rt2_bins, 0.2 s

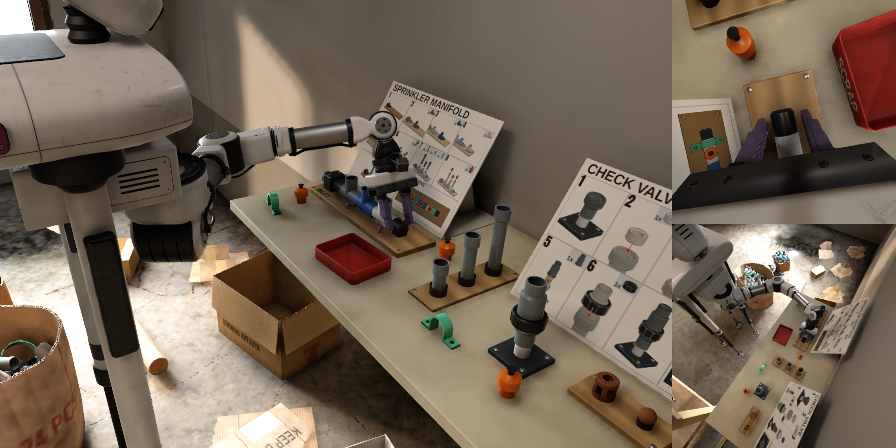R 783 92 46, 0 -40 -91, -100 1 0, 47. Base. Camera 38 -832 664, 47 75 -47, 85 -52 1

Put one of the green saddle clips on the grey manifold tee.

0 124 139 154 126 129 133 146 128 128 128
